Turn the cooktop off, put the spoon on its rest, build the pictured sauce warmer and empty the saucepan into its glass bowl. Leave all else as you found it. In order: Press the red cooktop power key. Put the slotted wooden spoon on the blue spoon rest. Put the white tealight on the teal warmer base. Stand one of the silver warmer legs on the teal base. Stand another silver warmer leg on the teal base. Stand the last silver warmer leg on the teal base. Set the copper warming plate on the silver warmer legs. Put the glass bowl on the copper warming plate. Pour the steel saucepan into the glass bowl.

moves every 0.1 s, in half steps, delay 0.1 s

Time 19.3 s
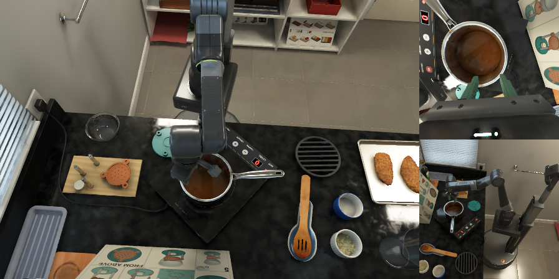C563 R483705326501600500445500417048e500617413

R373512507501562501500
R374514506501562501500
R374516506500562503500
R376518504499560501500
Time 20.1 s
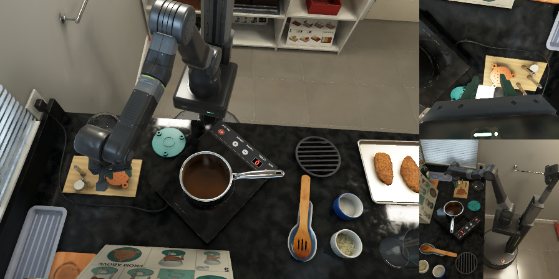C563 R427713328501600500400501497048e476627402

R377520506500560500500
R377520506500560500500
R387518504499556501500
R404518504500548503500
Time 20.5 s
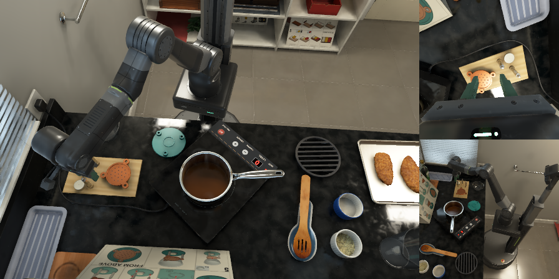C563 R400718329501600500409501541048e461637396

R426516504500538503500
R448518502499526501500
R467518502500518500500
R482518502500510500500
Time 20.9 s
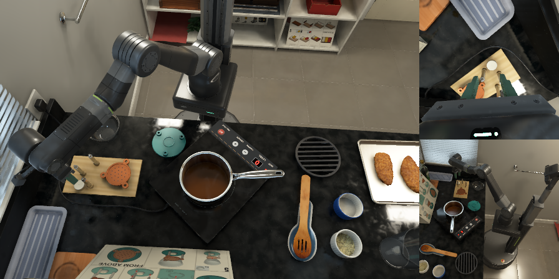C563 R387722330501600500420501560048e453645393

R493516501499504501500
R499512501499502501500
R501506501
hold
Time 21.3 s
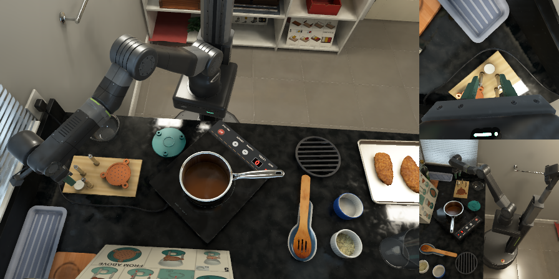C563 R386726330500600500422501562048e452646392

hold
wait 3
R506498500
hold
hold
